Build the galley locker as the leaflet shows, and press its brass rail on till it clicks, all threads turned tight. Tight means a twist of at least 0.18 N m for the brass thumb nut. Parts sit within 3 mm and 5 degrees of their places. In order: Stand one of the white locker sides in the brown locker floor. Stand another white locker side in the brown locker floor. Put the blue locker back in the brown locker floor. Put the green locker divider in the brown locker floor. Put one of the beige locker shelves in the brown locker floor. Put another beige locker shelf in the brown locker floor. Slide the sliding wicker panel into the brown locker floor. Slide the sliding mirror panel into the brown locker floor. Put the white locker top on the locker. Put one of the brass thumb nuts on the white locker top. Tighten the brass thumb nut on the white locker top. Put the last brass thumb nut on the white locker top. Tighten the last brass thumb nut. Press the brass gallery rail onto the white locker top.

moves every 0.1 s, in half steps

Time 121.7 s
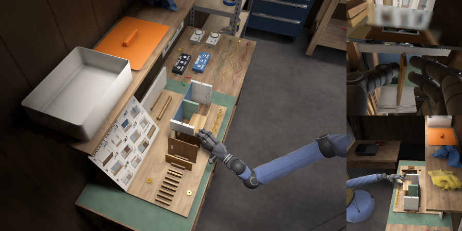C552 R526806449428491569505400493015t500481677i515518678m485518678e687793422

R504498494m500501500
R517498483
R529500471e520500499
R531500474498498498500
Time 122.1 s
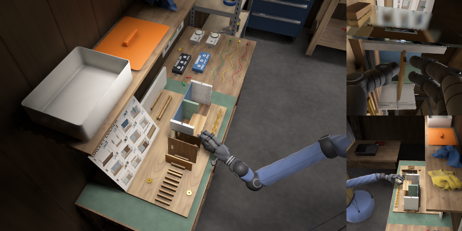C552 R530807445428492569504400493015t500480677i515518678m485518678e690793422

R525498483494496494500
R518494497491494488500
R516492507489492481500
R519490513485488475500
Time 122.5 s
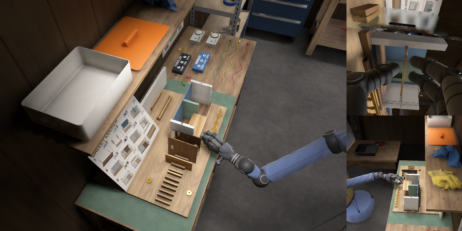C552 R533806445425504566494400500016t500480677i515518678m485519678e696790427

R523490513481486473500
R523488513481484471500
R521488513479484471500e548424591
R521488515480484469500
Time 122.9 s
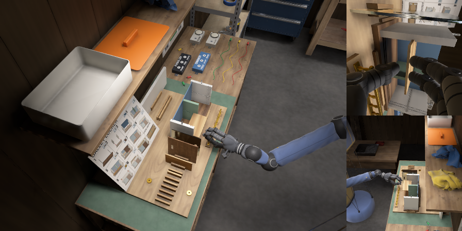C552 R538806448422528556474404512016t500480677i515518678m485519678e706779442

R519490517480484469500
R515494519481486473500e532404586
R511498519483488475500e522412573
R507498518485486477500e519428557
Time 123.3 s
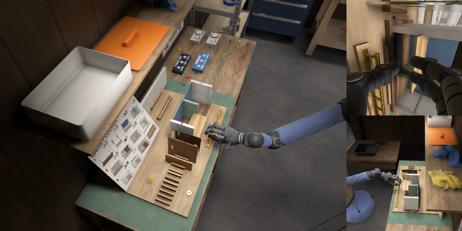C552 R541806452425549545456413520016t500480677i515518678m485519678e712762457

R507500516485486477500
R509502516483488477500
R509500516483488477500
R507502518485488479500
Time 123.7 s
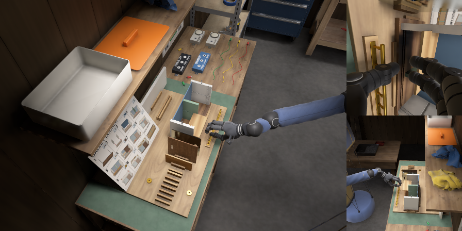C552 R543807456430563534442422524016t500480677i515518678m485519678e713754463

R503502516487490481500
R495502512489494485500
R485498511493496490500
R473498511
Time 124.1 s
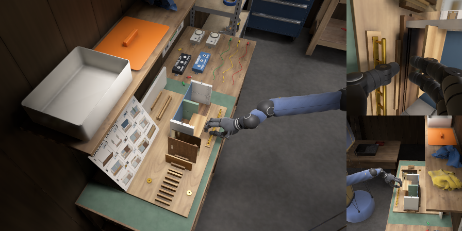C552 R541808459434570527435429526016t500480677i515518678m485519678e709752465

R467494510
R465498510
R465496510
R465496510
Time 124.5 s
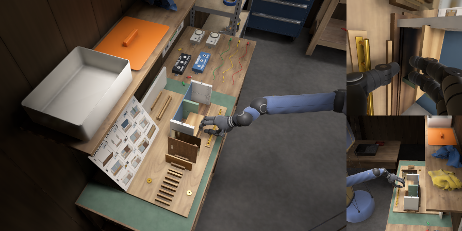C552 R534808462435571527434430526016t500480677i515518678m485519678e701754465

R465496510
R465496510e466502498
R469496510
R471496511
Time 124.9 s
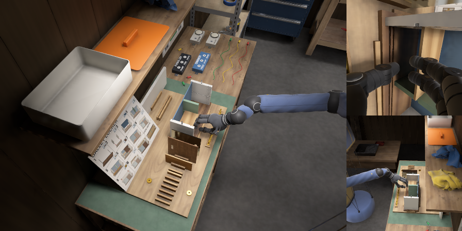C552 R527808465435571527434430526016t500480677i515518678m485519678e695755464

R480498505
hold
hold
hold
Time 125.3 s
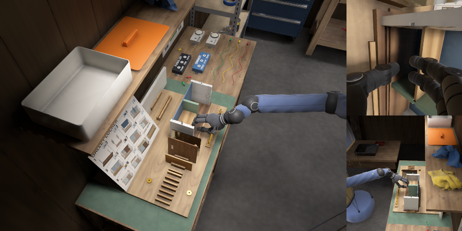C552 R525808465435571527434430526016t500480677i515518678m485519678e692756464

hold
hold
R502496498
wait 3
R521490489506496498500
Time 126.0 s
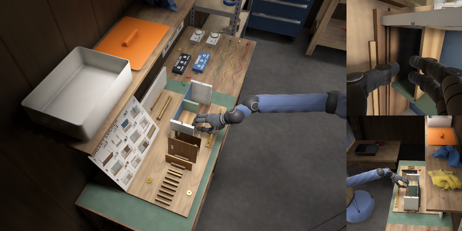C552 R525808465435571527434430526016t500480677i515518678m485519678e692756464

R543482480512490497500
R564474471520484495500
R572472464524480495500
R564474455528478493500
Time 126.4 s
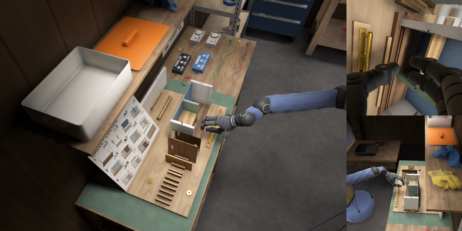C552 R538803459434569529429429507016t500480677i515518678m485519678e703750467

R549480448528478493500e535470516
R525486441530478494500e515482511
R511490440530478494500
R505492438530476494500
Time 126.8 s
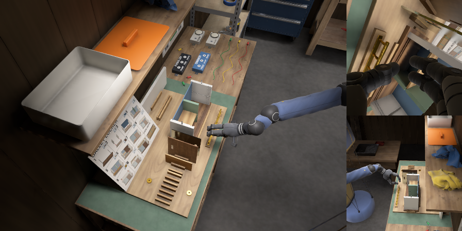C552 R543801448432566533427435480016t500480677i515518678m485519678e707746469

R505492438528476493500
R507494438530476494500
R507494438530476496500
R505494440530478496500
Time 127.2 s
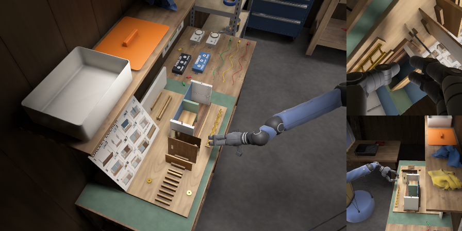C552 R544800435430562535430445455016t500480677i515518678m485519678e706747469

R505492440530478496500
R505492438530476494500
R505494438530476494500
R497496440530478494500e464498502
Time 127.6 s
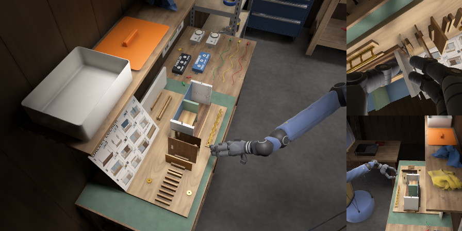C552 R545799423427558535437461433016t500480677i515518678m485519678e701747469

R489502441530478496500
R473506445530476496500
R459512448532476494500
R444514451532478494500
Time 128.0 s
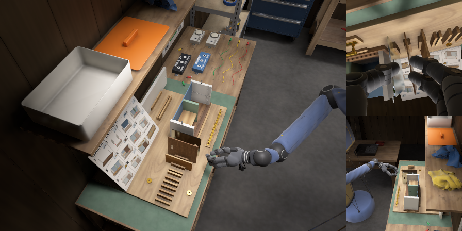C552 R538801413423554535448480417016t500480677i515518678m485519678e689750468

R436520453530478494500
R438520459526482495500
R448514465520484497500e443506487
R463510472516488497500
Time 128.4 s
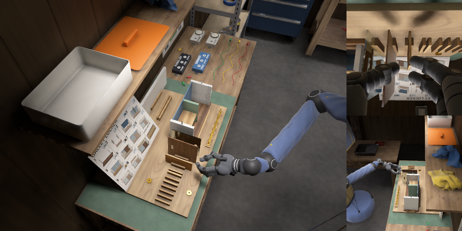C552 R525805406421551534459497409016t500480677i515518678m485519678e673753463

R475506479512490497500
R487502487
hold
hold
hold
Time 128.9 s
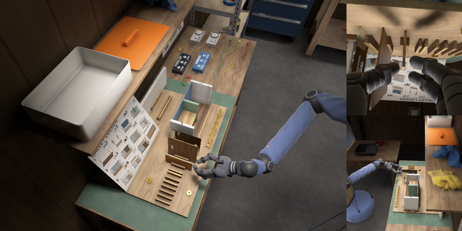C552 R522806404420551533462501407016t500480677i515518678m485519678e669753463

hold
hold
R494504500
R484510503
R476514507
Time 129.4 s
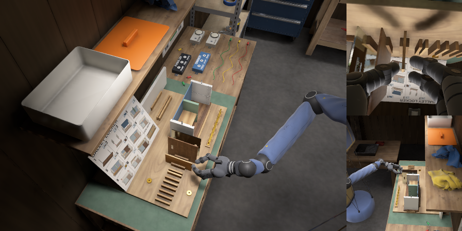C552 R520808404420551533462501407016t500480677i515518678m485519678e669754462

R472514509
R472514509
R476514507500500502500
R482510503
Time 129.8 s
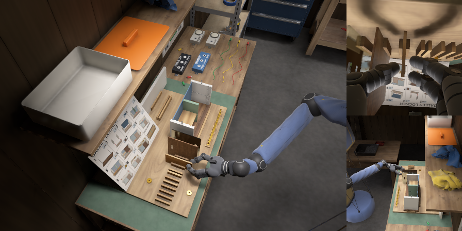C552 R514811407420550533462501407016t500480677i515518678m485519678e667756460

R488506501
R494500500
R498498498
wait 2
Rt500505500i500496500m500496500
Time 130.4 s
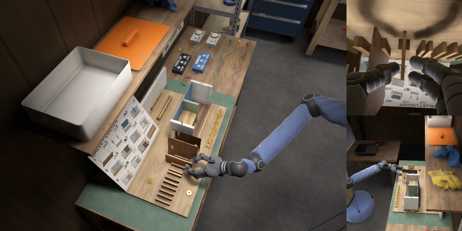C552 R513812407420550533462500407016t500480677i515518678m485519678e666756460

hold
Rt500505500i500496500m500496500
Rt500505500i500496500m500496500
Rt500505500i500496500m500496500
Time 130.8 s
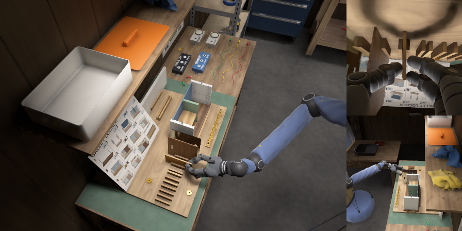C552 R513812407420550533462500407005t500486677i515514678m485514678e666756460

Rt500501500i500495500m500495500
Ri500499500m500501500
Rt500511495i500493497m500493497
Rt500522489i500487493m500486493
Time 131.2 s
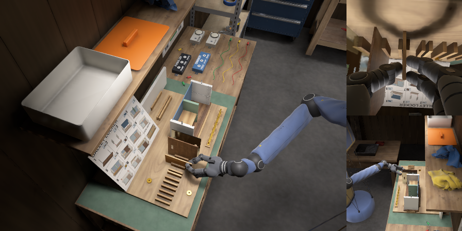C552 R513812407420550533462500407002t500487677i515511678m485513678e666756460

Rt500528484i500480490m500479490
Rt500527485
Rt500526486
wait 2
R514478491
R529460485502498500500
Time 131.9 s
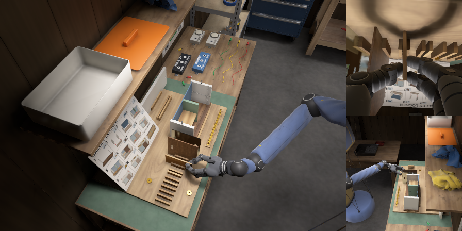C552 R514811407420550533462501407000t500489676i515511677m485512677e667756460

R543450480e517476521
R555452477506496502500
R572460470510492504500
R588472462516490507500
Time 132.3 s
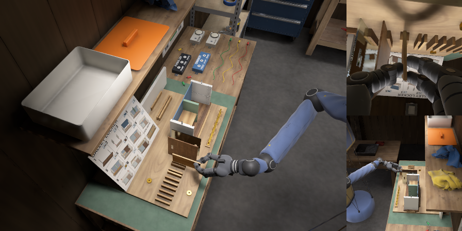C552 R525802402418548531466503406000t500489676i515511677m485512677e670751464

R598476459518488509500
R602478461520488509500
R602478471522486509500e556516499
R597480485525484511500e568500509
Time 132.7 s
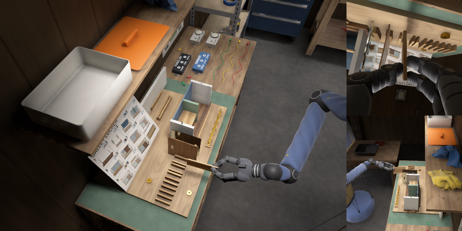C552 R545797395413540528476514404000t500489676i515511677m485512677e679753464

R588484506527482511500
R575488528527480513500
R556494549529478513500
R543496566529478513500e583408552
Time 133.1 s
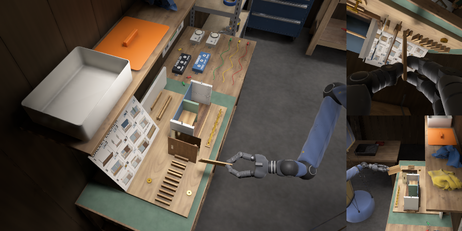C552 R561794400407528522487531406000t500489676i515511677m485512677e696745471

R534500576529476513500e576402548
R528502580529476513500e574402544
R528502582529476511500e572410534
R528500584529476511500e567414527
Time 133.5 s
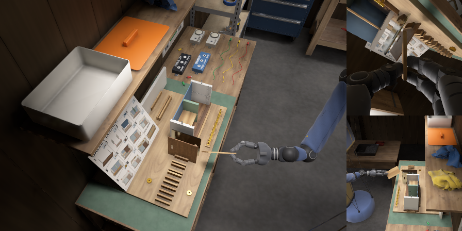C552 R567794416402517511499549413000t500489676i515511677m485512677e711727479

R530502586529476511500e561420523
R528500586529476511500
R528502584527476511500
R526498585527476511500
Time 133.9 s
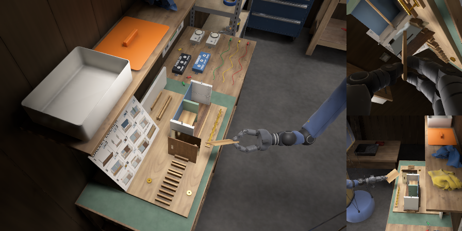C552 R573794433400508497508566425000t500489676i515511677m485512677e722713482

R526500585529476511500
R526500583529476511500
R524498581529478511500
R524498583527478511500e506478504
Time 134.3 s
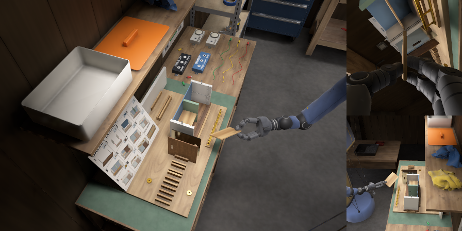C552 R578795451402503481513581443000t500489676i515511677m485512677e728705483

R520502585527478511500
R512504587529476511500
R504508586529476511500
R497508590527478511500
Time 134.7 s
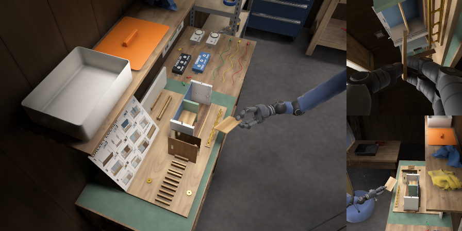C552 R581796469406500465514592463000t500489676i515511677m485512677e726704484

R489512592527478511500
R485514593529478511500
R479516593529478511500e418556498
R475516593527480511500
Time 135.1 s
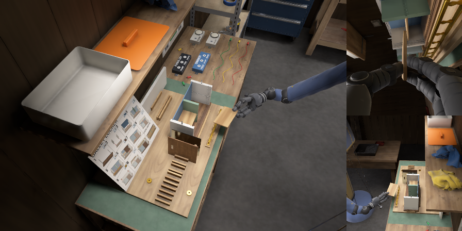C552 R579800489414502450511598485000t500489676i515511677m485512677e714710484

R472514587525480511500
R470516577523482511500
R461514560516488507500
R454514542510494504500
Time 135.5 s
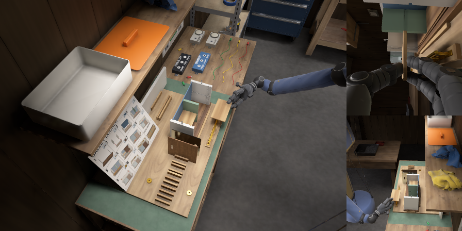C552 R573804507421506439506600502000t500489676i515511677m485512677e697726480

R455508524
R463504510
R480500501
hold
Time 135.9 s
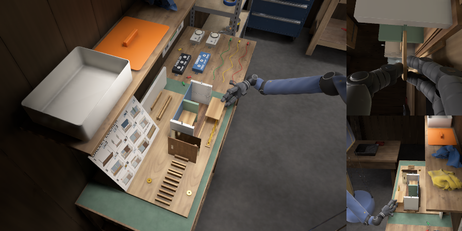C552 R566806511422506438504600504000t500489676i515511677m485512677e687735476

hold
R498492494500502500500t500525487i500480490m500479490
hold
hold
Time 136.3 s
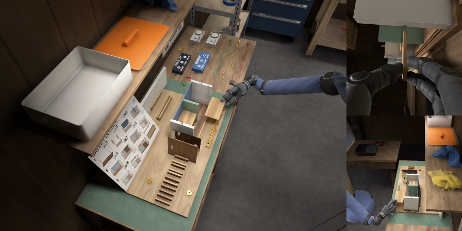C552 R566806511421506439504600503000t500489676i515511677m485512677e687735476

hold
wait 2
R500492492
hold
hold
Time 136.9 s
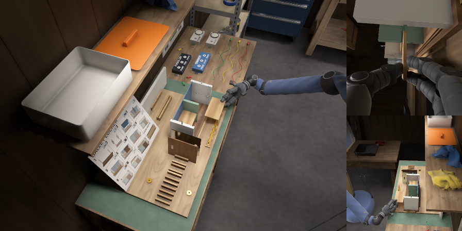C552 R566806511421506439505600503000t500489676i515511677m485512677e688734477

hold
R494492498498500498500
R488490499496500496500
hold
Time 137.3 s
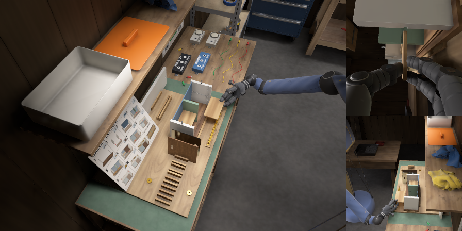C552 R564805511421506439506600501000t500489676i515511677m485512677e687734477

hold
hold
hold
R498494496
R496494496
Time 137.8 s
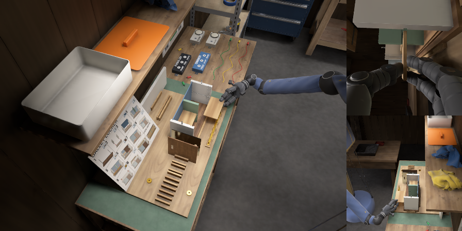C552 R564805511421506439506600501000t500489676i515511677m485512677e686734477

R496494496
R496494496500500502500
R496494496
hold
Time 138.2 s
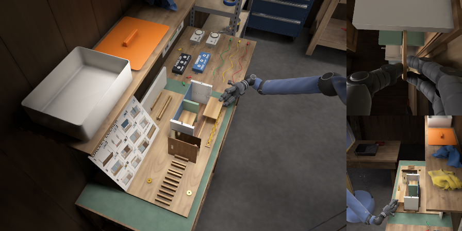C552 R563805512421505439506600501000t500489676i515511677m485512677e685736476

R496492496
hold
R494494496
R492494498
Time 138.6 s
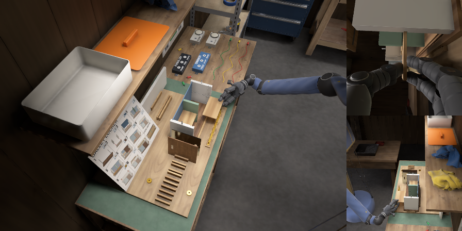C552 R562805512421505439506600501000t500489676i515511677m485512677e685736476

R490494499
R492494502
R492494500
R490494499
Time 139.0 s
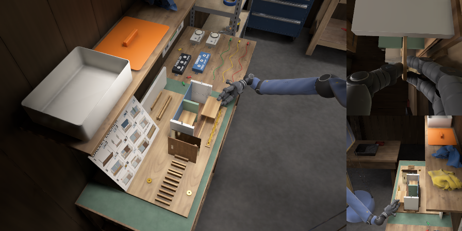C552 R560805513421505439506600501000t500489676i515511677m485512677e682737475

R488494499
R488494499
R490492497
R492492498
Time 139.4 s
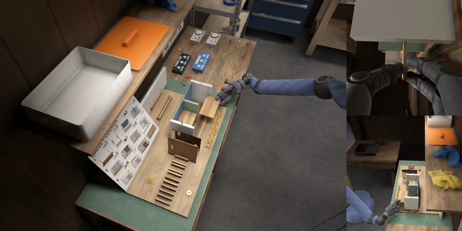C552 R558805514421505439506600501000t500489676i515511677m485512677e679739474

R494494500
R492494500
hold
R494494496
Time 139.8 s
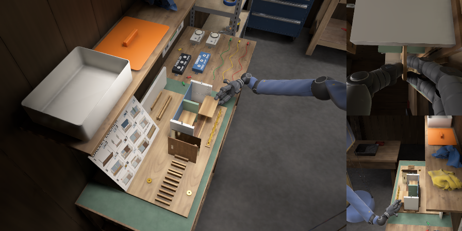C552 R557806515421505439506600501000t500489676i515511677m485512677e678740473

R496494496
R496492496
R498492496
R496494496
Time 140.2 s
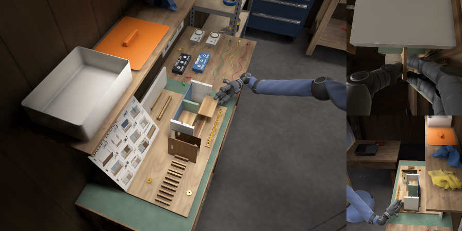C552 R556805515421505439506600501000t500489676i515511677m485512677e677740473

R494494498
R494494498
R492494498
R490492497
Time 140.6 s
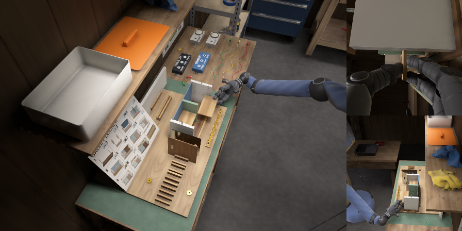C552 R555806516421505438506600501000t500489676i515511677m485512677e675741472

hold
R504494490
hold
hold
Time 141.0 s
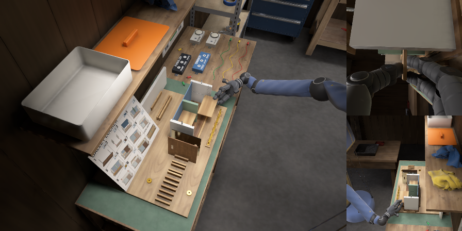C552 R555805515421505439506600501000t500489676i515511677m485512677e675740472

hold
hold
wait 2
R498494492498500502500
Rt500524487i500479489
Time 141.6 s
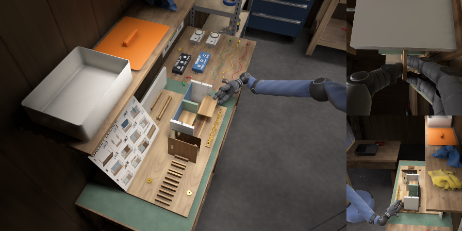C552 R555805515421504438505600500000t500489676i515511677m485512677e675741472

R496496494498502502500
R494494496
R494494494
R494494494
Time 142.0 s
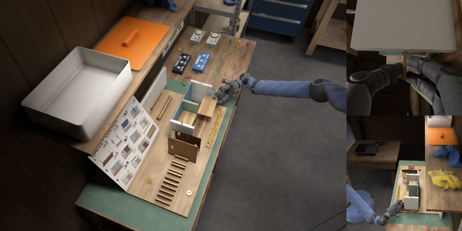C552 R555805516421503439505600500000t500489676i515511677m485512677e675742471

R494494494
R502494492
hold
hold
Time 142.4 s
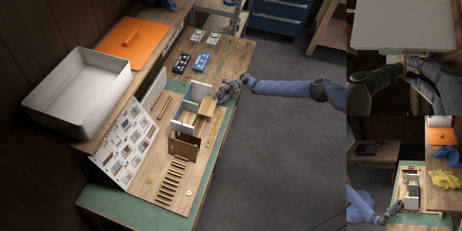C552 R555805515421503439505600500000t500489676i515511677m485512677e675742471

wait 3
R498494492t500512494i500489495m500490496
Rt500501500i500499500m500499500
Rt500499500i500501500m500501500
Rt500498500i500503500m500503500
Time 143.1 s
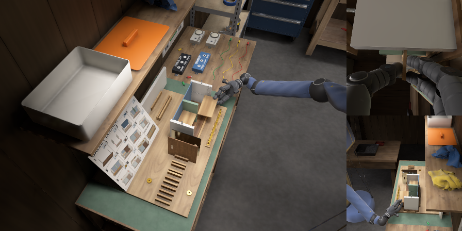C552 R555805515421503439504600500003t500487677i515512678m485513678e675742471

Rt500497499i500503499m500503499
Rt500495499i500505500m500504500
Rt500495499i500505500m500505500
Rt500496500i500503501m500504501
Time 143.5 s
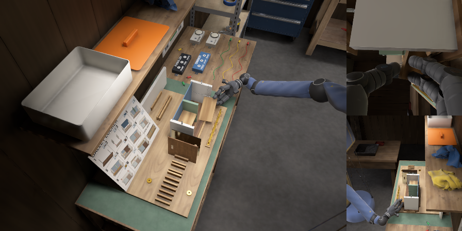C552 R554805515421503439504600499014t500481676i515518677m485518677e675742471

hold
Rt500500501
hold
hold
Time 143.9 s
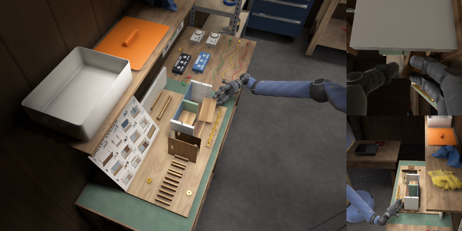C552 R555805515421503439504600499018t500480677i515519678m485521678e675742471

hold
hold
R518494507
R531494518
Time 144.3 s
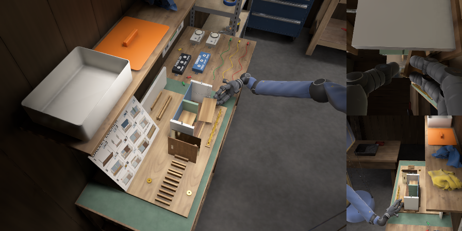C552 R557805517421503439504600499017t500480677i515519678m485521678e676742471

R533494518498502498500
R524492509494504498500m500499500
R514492499490510494500m500498500
R506492490486516491500
